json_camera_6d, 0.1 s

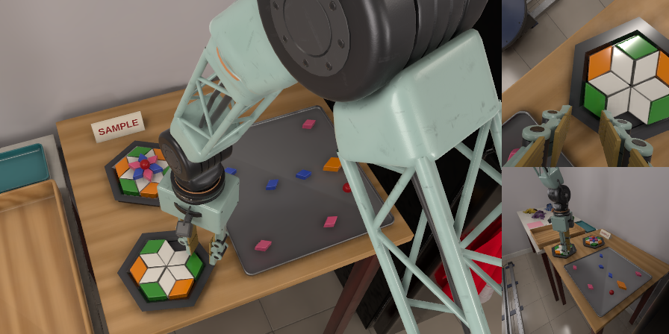R -97 166 1063, -4 59 81, -91 -36 22, 40. Camera 1026, 4 -59 -81
{"arm": {"position": [-0.097, 0.166, 1.063], "rotation": [-0.414, 0.726, -0.549, -0.909, -0.356, 0.216], "gripper": 0.040}}

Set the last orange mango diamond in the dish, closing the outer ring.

{"arm": {"position": [-0.061, 0.138, 1.078], "rotation": [-0.440, 0.716, -0.542, -0.897, -0.376, 0.231], "gripper": 0.040}}
